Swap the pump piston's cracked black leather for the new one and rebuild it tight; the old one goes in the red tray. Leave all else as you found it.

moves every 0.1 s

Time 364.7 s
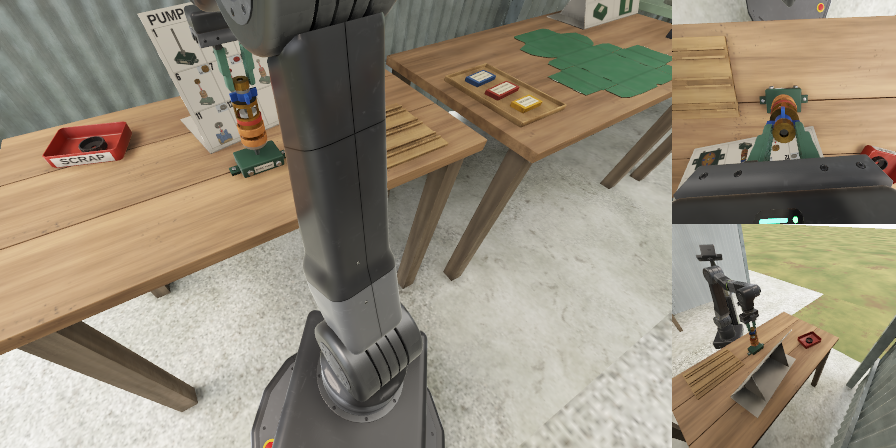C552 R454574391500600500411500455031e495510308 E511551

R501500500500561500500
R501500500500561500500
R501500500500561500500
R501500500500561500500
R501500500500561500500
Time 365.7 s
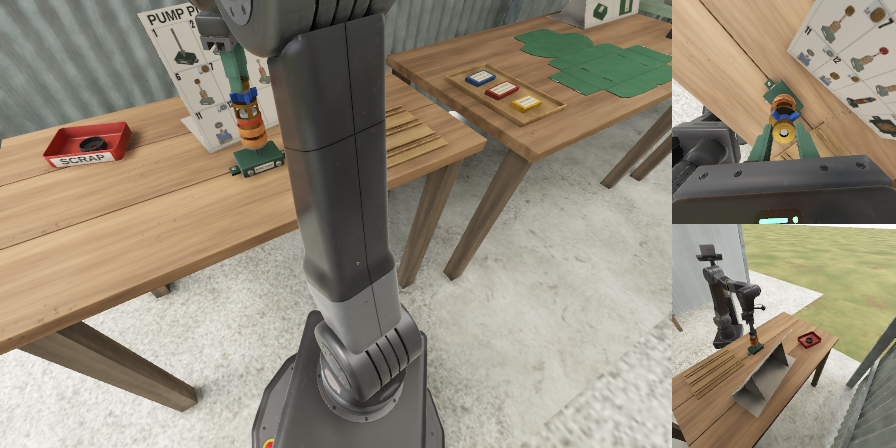C552 R454574391500600500521500598031e495510308 E511551

R501499500500556500510
R501499500500536500509
hold
hold
R501500499500500500500
hold
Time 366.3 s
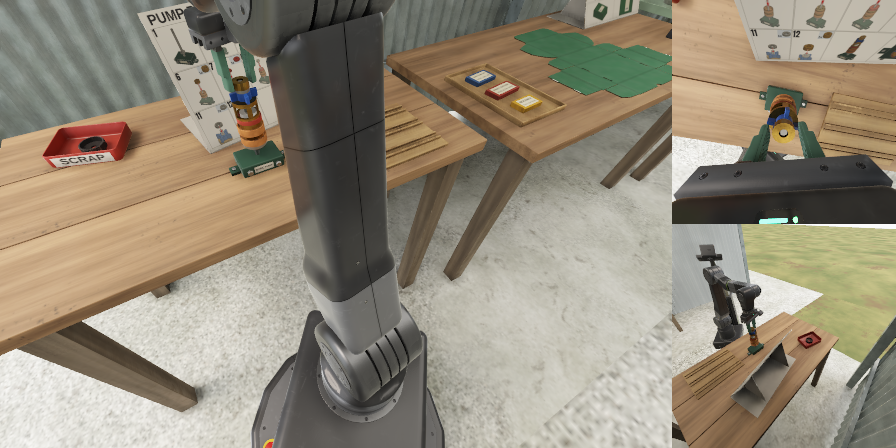C552 R454574391501600500569499573040e495510308 E511551

hold
hold
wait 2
R501499499500476500500
R501499499500452500500
R501499499500442500500
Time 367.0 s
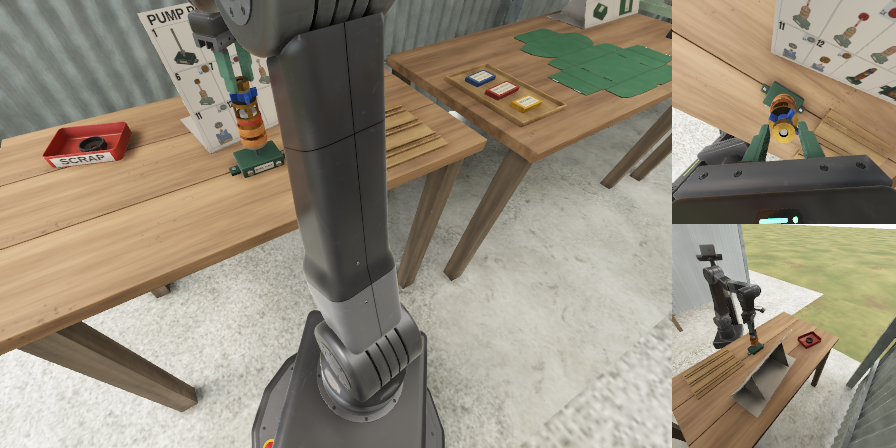C552 R454574391500600500531499595040e495510308 E511551

R501500500500441500500
R501500500500441500500
R501500499500441500500
R501499499500441500500
R501499499500441500500
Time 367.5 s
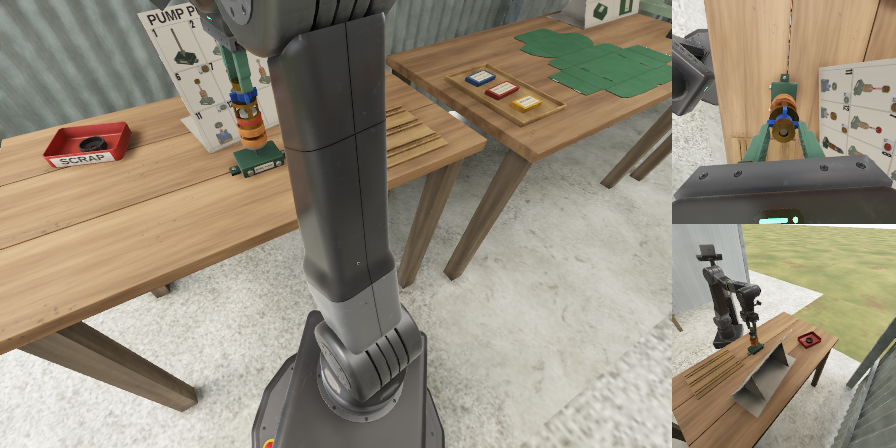C552 R454574391500600501438500578040e495510308 E511551

R501499500500441500500
R501499499500441500500
R501499499500442500500
R501500499500442500500
R500500500500441500500
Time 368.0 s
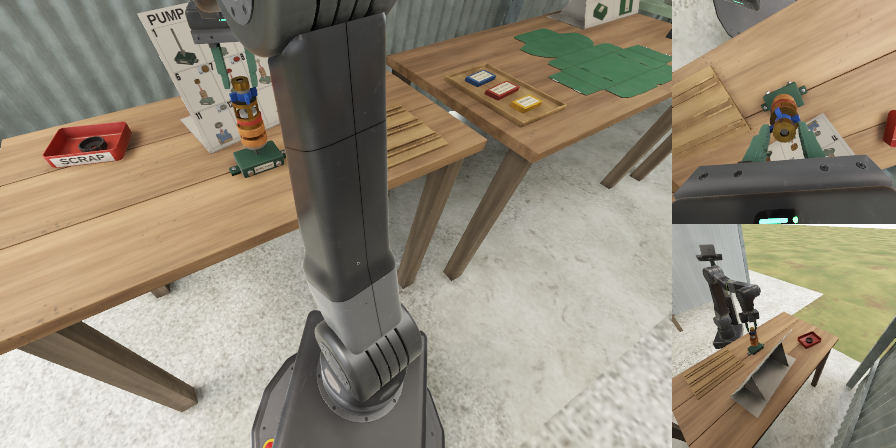C552 R454574391499600500404500471040e495510308 E511551

R500499499500441499500
R501499499500441499500
R501499499500441500500
R501500500500441500500
R501500499500441500500
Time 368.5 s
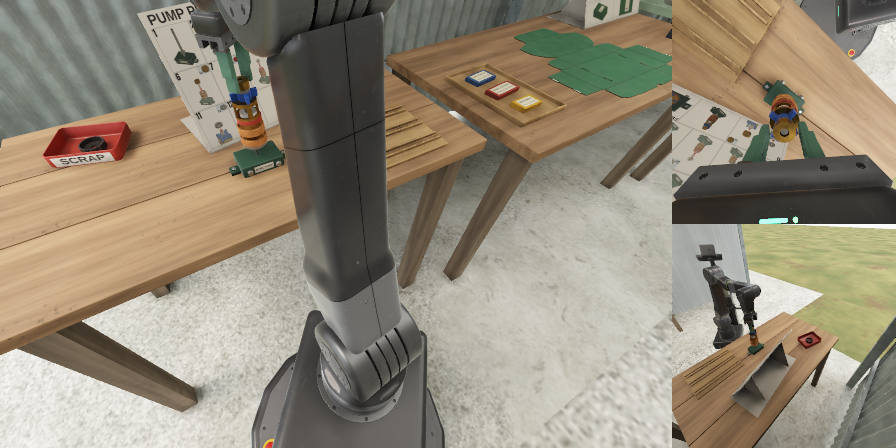C552 R454574391500600500481500402040e495510308 E511551

R501499499500441500500
R501499499500442500500
R501499499500442500500
R501500499500441500500
R501499500500441500500
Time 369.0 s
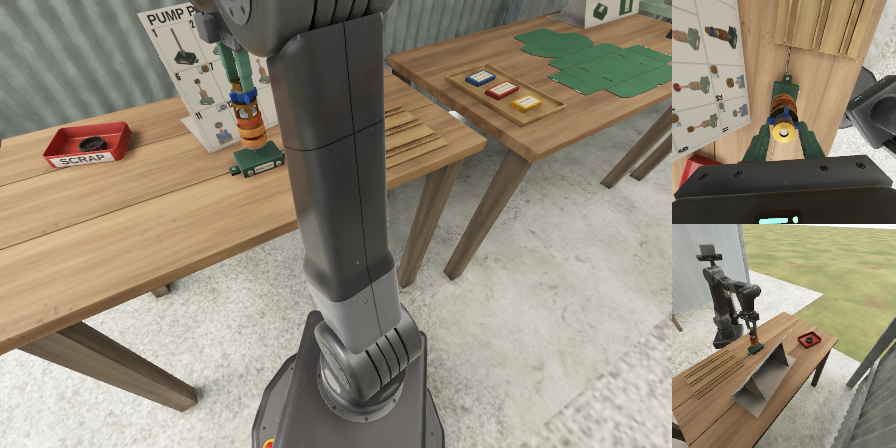C552 R454574391500600500578499437040e495510309 E511551

R501499500500441500500
R501499499500441500500
R501500499500445500460
R501500499500465500500
hold
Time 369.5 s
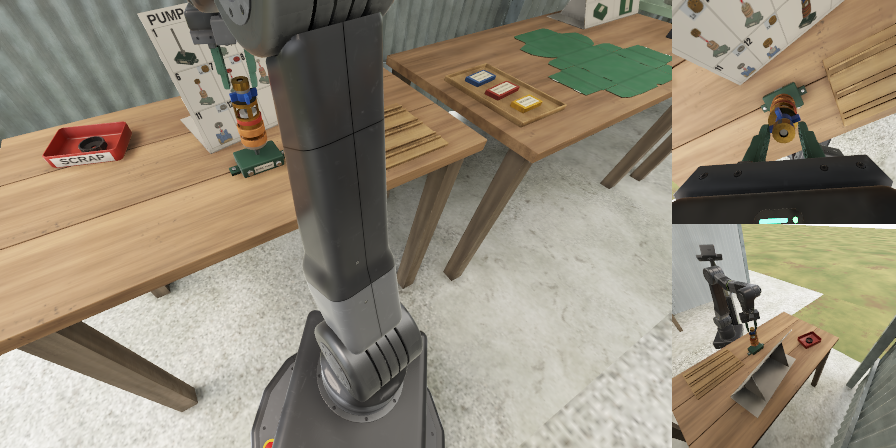C552 R454574391501600500598499518033e495510309 E511551

hold
R501499500
hold
R501499500500504500500
R501499500500524500500
R501499500500546500500
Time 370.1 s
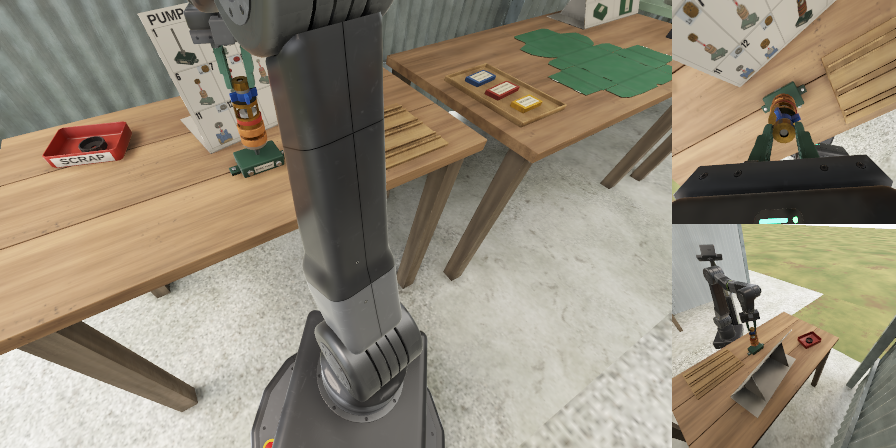C552 R454574391501600499600499503030e495510309 E511551

R501499500501557500500
R501499500501559500500
R501499500500559500500
R501499500500559500500
R501499500500560500500
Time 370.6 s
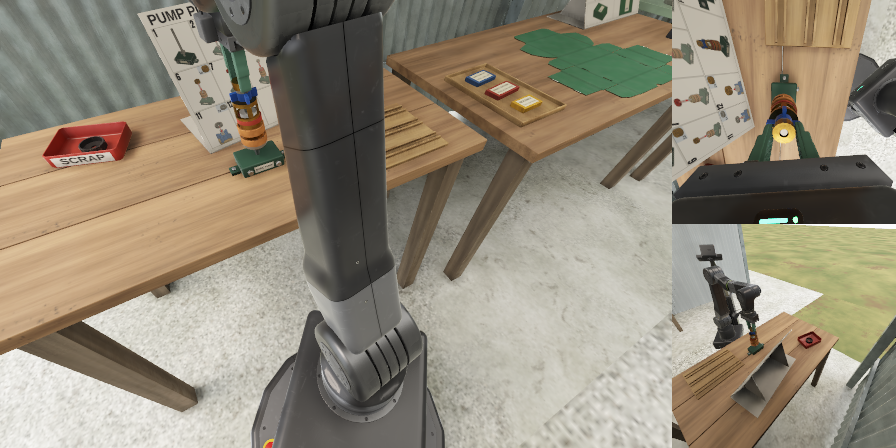C552 R454574391500600499551499414030e495510309 E511551

R501499500500560500500
R501499500500559500500
R501499500500559500500
R501499500500559500500
R501499500500559500500
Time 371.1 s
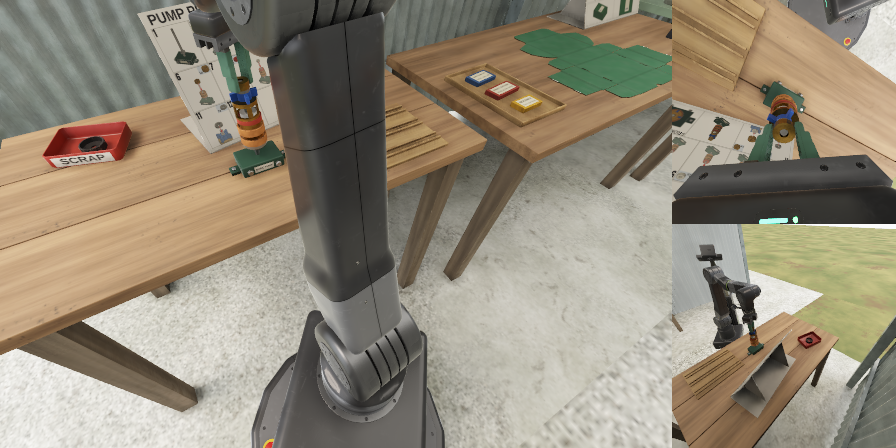C552 R454574391500600500447499415030e495510309 E511551

R501499500500559500500
R501499500500559499500
R501499500500559499500
R501499500500559500500
R501499500501559500500
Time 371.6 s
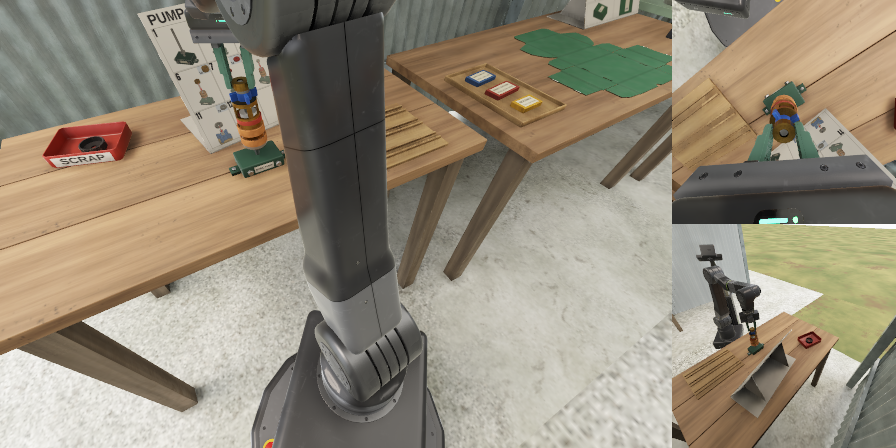C552 R454574391500600499400500508030e495510309 E511551

R501499500501559500500
R501499500501559500500
R501499500500560500500
R501499500500560500500
R501499500500558500500
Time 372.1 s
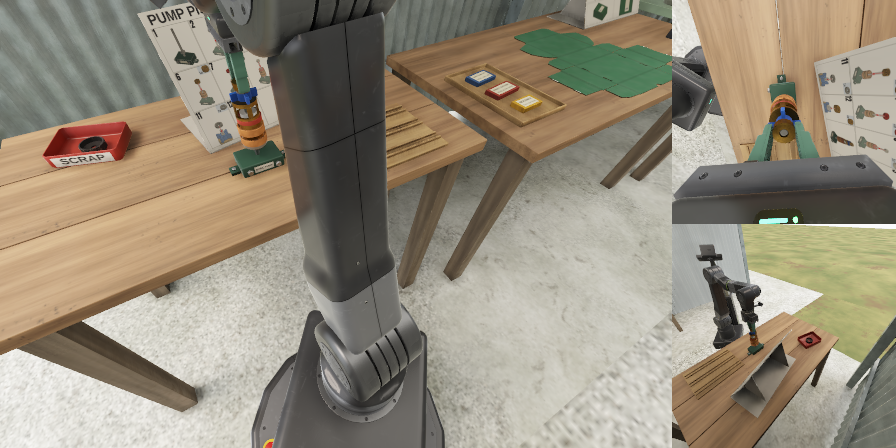C552 R454574391500600500461500592030e495510308 E511551

R501499500500550499500
R501499500500542499500
R501499500500539500500
R501499500500538500500
R501499500500538500500
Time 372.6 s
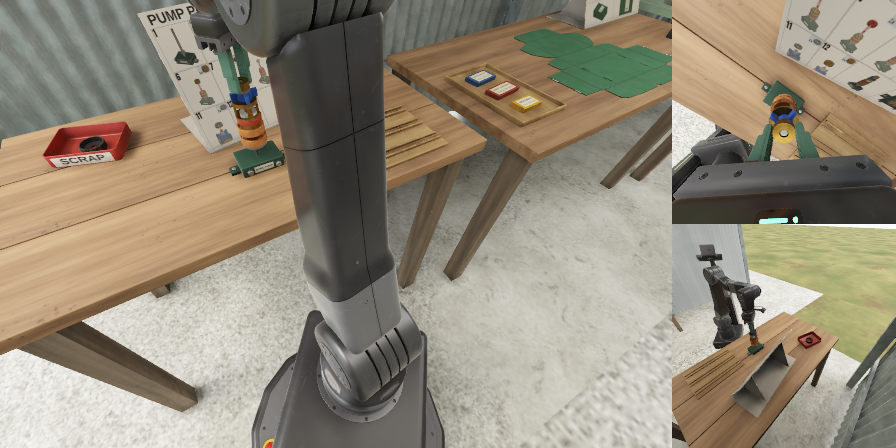C552 R454574391501600500539500592030e495510309 E511551

R501499500501536500500
R501499500501524500500
hold
hold
hold
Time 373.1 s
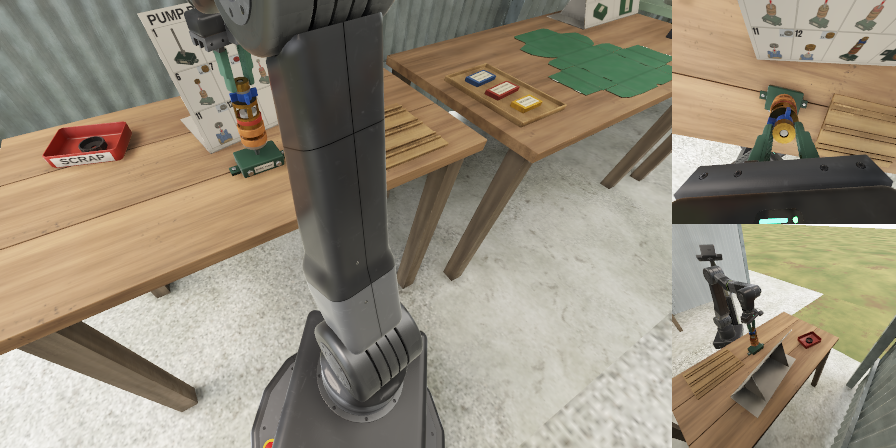C552 R454574391501600500567500574030e495510309 E511551

R501499500500502500518
hold
hold
R501499499
R501495499500500500500
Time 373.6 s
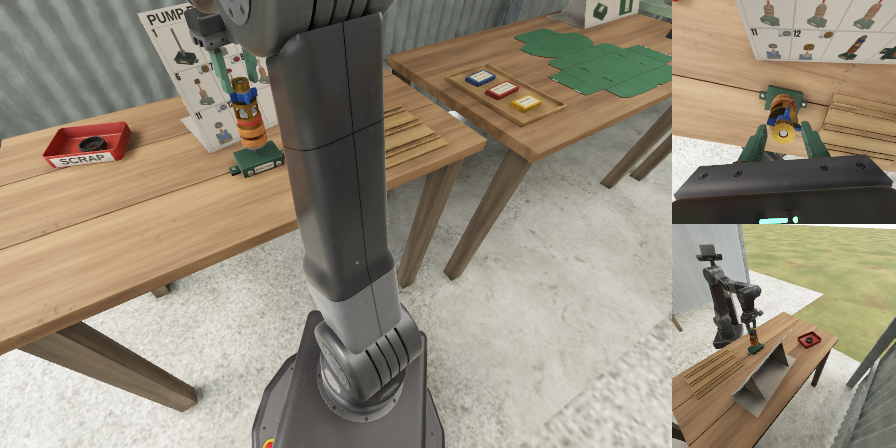C552 R454574391501600500568500573048e495510309 E511551

R501488499
R502476498500499500500
R503462496500498500500
R506454490500495500540
R511456482500490500500
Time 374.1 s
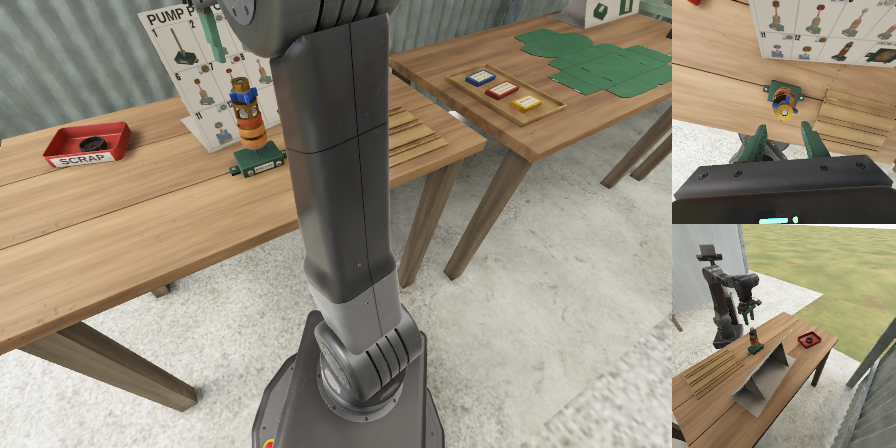C552 R456557389501600500564500577048e496510307 E511551

R513465479500489500500
R511479483500491500500
R506490490500494500500
R503497496
hold
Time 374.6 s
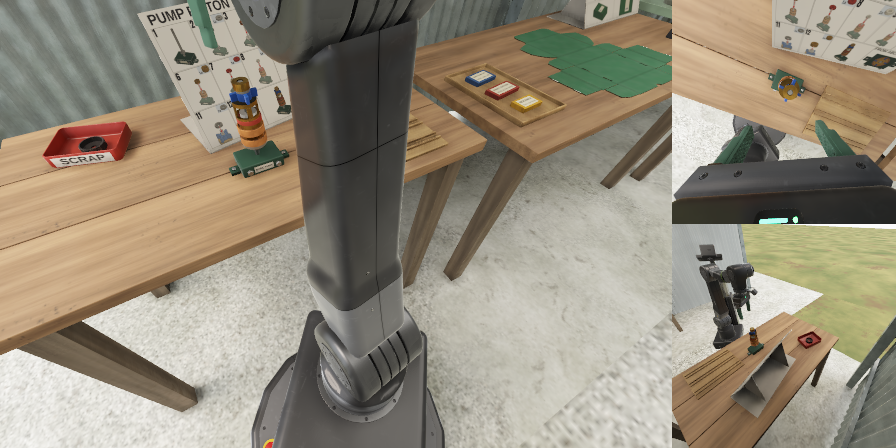C552 R459549383501600500554499584088e500508302 E511551

hold
hold
hold
hold
hold
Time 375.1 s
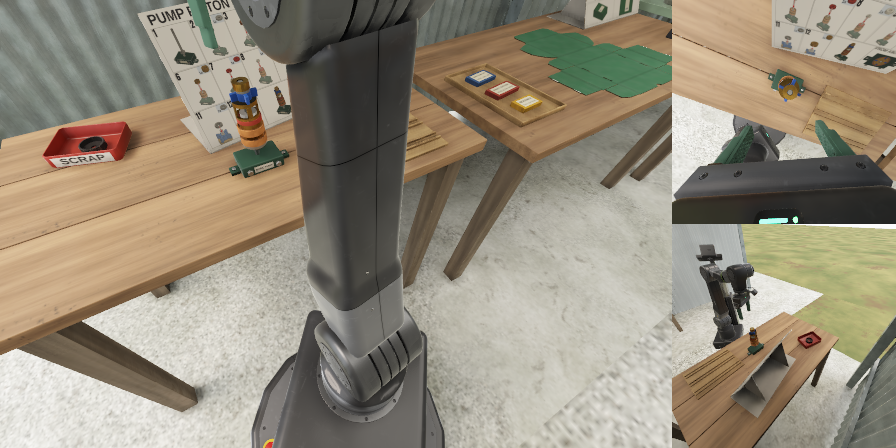C552 R459549383501600500554499584088e500508302 E511551

hold
